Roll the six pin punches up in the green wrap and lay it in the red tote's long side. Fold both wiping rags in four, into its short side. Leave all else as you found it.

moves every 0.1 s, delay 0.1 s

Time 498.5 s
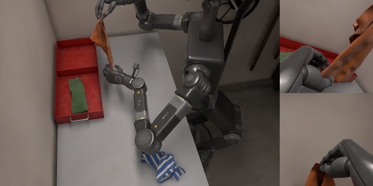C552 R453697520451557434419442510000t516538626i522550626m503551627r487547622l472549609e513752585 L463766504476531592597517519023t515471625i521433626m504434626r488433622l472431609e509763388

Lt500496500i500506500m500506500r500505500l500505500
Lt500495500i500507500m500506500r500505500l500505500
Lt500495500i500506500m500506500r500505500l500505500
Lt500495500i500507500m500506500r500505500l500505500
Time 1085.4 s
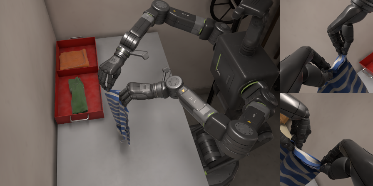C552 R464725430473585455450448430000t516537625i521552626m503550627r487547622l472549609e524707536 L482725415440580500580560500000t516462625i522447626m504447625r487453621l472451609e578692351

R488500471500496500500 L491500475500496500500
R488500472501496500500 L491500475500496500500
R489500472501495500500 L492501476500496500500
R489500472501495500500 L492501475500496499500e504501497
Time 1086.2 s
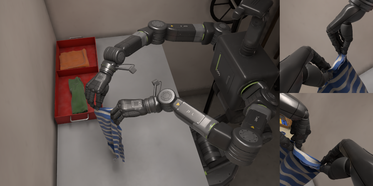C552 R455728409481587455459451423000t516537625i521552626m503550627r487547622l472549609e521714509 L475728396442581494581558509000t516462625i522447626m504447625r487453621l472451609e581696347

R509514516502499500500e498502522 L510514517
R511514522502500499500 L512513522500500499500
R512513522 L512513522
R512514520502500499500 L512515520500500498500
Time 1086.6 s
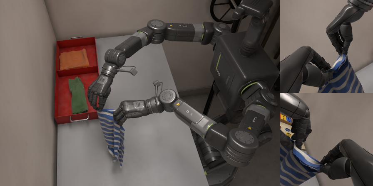C552 R459734414482589457459454421000t516537625i521552626m503550627r487547622l472549609e521715519 L479734402443582493581557510000t516462625i522447626m504447625r487453621l472451609e578697348

R512515518502500499500 L511515519e490501507
R511515518503500498500 L511515518e490500508
R511516519503500498500 L511516518500500499500
R511516518503500498500 L511517519500500498500
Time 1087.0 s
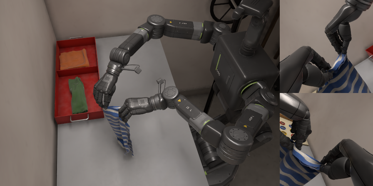C552 R463741422483590460458457420000t516537625i521552626m503550627r487547622l472549609e521716528 L484740409444583493582556510000t516462625i522447626m504447625r487453621l472451609e574698351

R510515516503500499500 L510515517
R506510510 L506510511
R503503505 L503503504
hold
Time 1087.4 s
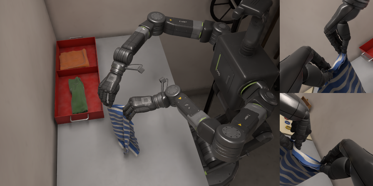C552 R466746427484591463458460419000t516537625i521552626m503550627r487547622l472549609e521717533 L487746415446584493583555510000t516462625i522447626m504447625r487453621l472451609e571700353

hold
hold
hold
L501499501
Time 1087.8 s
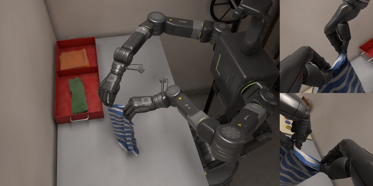C552 R466746427484592463458460419000t516537625i521552626m503550627r487547622l472549609e521717533 L487746415446584493583555510000t516462625i522447626m504447625r487453621l472451609e571700353

R501499502 L501499502
hold
L501499502
hold
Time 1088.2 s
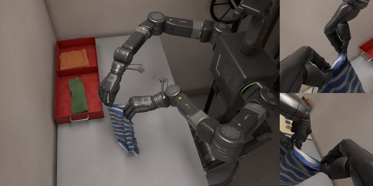C552 R466746427484592463458460419000t516537625i521552626m503550627r487547622l472549609e521717533 L487746415446584493583555510000t516462625i522447626m504447625r487453621l472451609e571700353

hold
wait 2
R505505507501500499500 L505506507
R509513514502500498500 L509513514500500499500
R510518518503500498500 L511518518
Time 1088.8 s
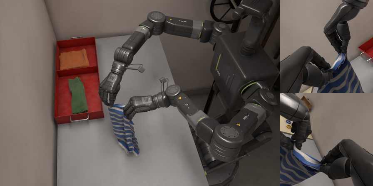C552 R468749430486592464457461418000t516537625i521552626m503550627r487547622l472549609e522718535 L488749417446584493583554511000t516462625i522447626m504447625r487453621l472451609e569701355

R510517518503499499500e503502515 L510517518500500499500e487505511
R510517516503499499500 L510518517e487505511
R510517516503500499500 L510517517500500499500e487506511
R511519516504500498500 L510518516e487509511
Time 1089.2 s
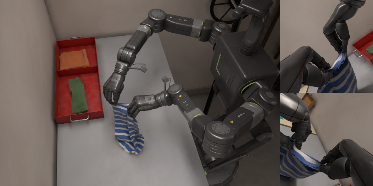C552 R471756436487594468457465417000t516537625i521552626m503550627r487547622l472549609e523719542 L492756424447585493584553511000t516462625i522447626m504447625r487453621l472451609e564704359

R510518516504500498500 L510518516500500499500e487509512
R510518515504500498500 L510518516500500499500
R510518515503500498500 L510518516500500498500
R510518515503500498500 L510517516
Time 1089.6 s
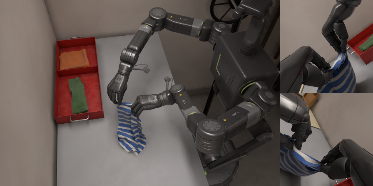C552 R475764443490596472456471415000t516537625i521552626m503550627r487547622l472549609e525720547 L496764431449585493585552511000t516462625i522447626m504447625r487453621l472451609e559708364

R510518515503500498500 L510517516501500499500
R509518515504500499500 L510517516e488510516
R510518515504500498500 L510517515500500499500
R510518516504500498500 L510518516
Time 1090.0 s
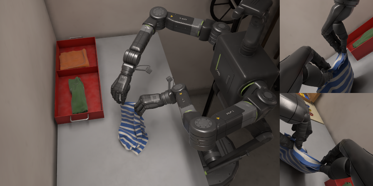C552 R479772449492597477455476414000t516537625i521552626m503550627r487547622l472549609e526722551 L499771437450586494585551511000t516462625i522447626m504447625r487453621l472451609e554712370

R510519516503500498500 L510518515500500498500
R510518515503500499500 L510518516
R509518514504500499500e504502509 L510517515
R510518514504499498500e503501507 L510518515500500499500
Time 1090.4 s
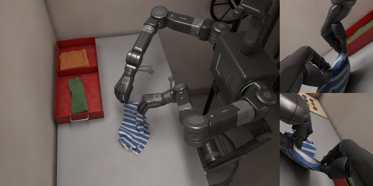C552 R483780456494598481454481413000t516537625i521552626m503550627r487547622l472549609e528724556 L503779443451587494586549511000t516462625i522447626m504447625r487453621l472451609e550718376

R510518515504499498500 L510518515
R510518515504500498500 L510517515501500499500e492512519
R510518515504500498500 L510517516e493513518
R509518514503500499500 L509516515500500499500e494514517
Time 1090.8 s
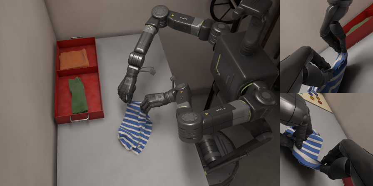C552 R487788462497599486454487412000t516537625i521552626m503550627r487547622l472549609e530725559 L507786450452588494587548511000t516462625i522447626m504447625r487453621l472451609e547724383

R509518513503500499500 L510517514e495516516
R508516511503500499500 L508514511500501499500e496511513
R507513509503499499500 L507511510
R507512508503499500500 L506509508
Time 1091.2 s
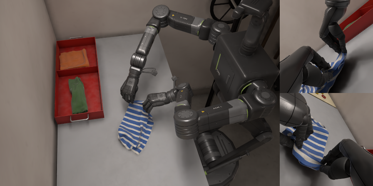C552 R490795467499599490454491412000t516537625i521552626m503550627r487547622l472549609e532727562 L510793455453588494588547510000t516462625i522447626m504447625r487453621l472451609e545729389

R506512508503500500500 L507508508500501500500
R506512508503500500500 L506508508500502500500
R506512508503499500500 L507509508e501515505
R506512508503499501500 L506509508e502519504
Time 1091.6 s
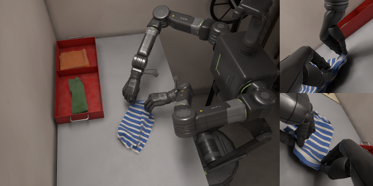C552 R492800471499600494455494411000t516537625i521552626m503550627r487547622l472549609e532729563 L512797459453588495588547509000t516462625i522447626m504447625r487453621l472451609e545733392

R506511507503500500500 L506508507500501500500e502518503
R504507505502500500500 L505505505
hold
hold
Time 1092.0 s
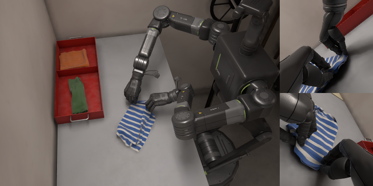C552 R493803473499600496455496411000t516537625i521552626m503550627r487547622l472549609e533730564 L514799461453588495588547508000t516462624i522447626m504447625r487453621l472451609e546738393

hold
R501499500i497474487
R501498501t503531485i498484493m501494495r499506501l499506501
R502498501t500505497i500503499m501512500r500514501l498513501
R502499501t499486500i500517500m501518499r499522500l500525500
R502499501t499481500i500519499m501517499r501516499l501519499
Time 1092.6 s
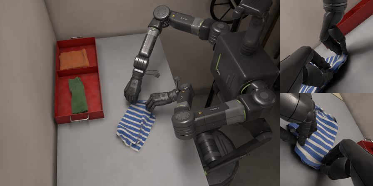C552 R493803474499600496455496411006t516538624i521557626m504560626r487560623l470562610e533730564 L514799461453588495588547508000t516462625i522447626m504447625r487453621l472451609e546738393

R502499501t499480500i500518498m501514499r501508499
R502499501t500492499i500508499m500506499r501506499l501504499
R502499501t500499500i500501500
R502499501
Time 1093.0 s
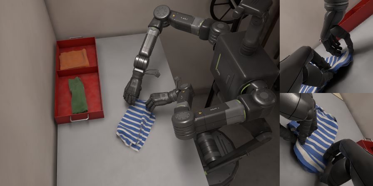C552 R494803474499600497455496411037t515520624i521574625m504572625r488571621l472574609e534730565 L514799461453588495588547508000t516462625i522447626m504447625r487453621l472451609e546738393

R502499501
R502499500
hold
hold
hold
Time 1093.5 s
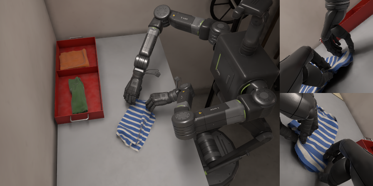C552 R494803475499600497455496411036t515521625i521572625m504572625r488572621l472575609e534730565 L514799461453588495588547508000t516462625i522447626m504447625r487453621l472451609e546738393

hold
hold
R501499498
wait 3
R501489499
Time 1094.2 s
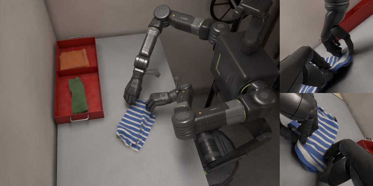C552 R494803474499600497455496411036t515521625i521572625m504572625r488572621l472575609e534730565 L514799461453588495588547508000t516462625i522447626m504447625r487453621l472451609e546738393

R501479498
R500473496
R500476492
R496483480500501500500
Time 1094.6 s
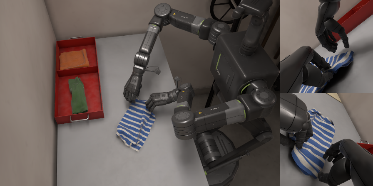C552 R494795473499600496455496411036t515521625i521572625m504572625r488572621l472575609e534726565 L514799461453588495588547508000t516462625i522447626m504447625r487453621l472451609e546738393

R493491466500502500500e484496472
R491496458500503500500e481497464
R491497457499503501500e483499463
R492498458499503501500
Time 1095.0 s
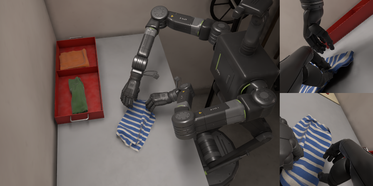C552 R490793458499600496452496412035t515521625i521572625m504572625r488572621l472575609e527725553 L514799461453588495588547508000t516462625i522447626m504447625r487453621l472451609e546738393

R493498459499503501500
R493504464500503501500
R492509469500503501500
R493514476
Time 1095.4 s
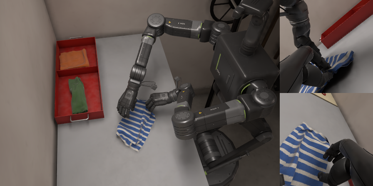C552 R486794444498600496449496414035t515521625i521572625m504572625r488573621l472575609e522728539 L514799461453588495588547508000t516462625i522447626m504447625r487453621l472451609e546738393

R493517480499502501500
R493518483
R493518483500502500500
R493513484
